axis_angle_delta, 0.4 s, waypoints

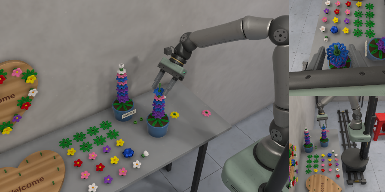R 446 294 247, -13 70 -71, 98 18 0, 51. Camera -311 879 1050, 62 -42 -66, -55 -83 1

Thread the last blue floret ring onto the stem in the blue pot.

position: 0.0 0.0 -0.8; rotation: -0.59 -0.71 -0.38 0.1; gripper: 6.1
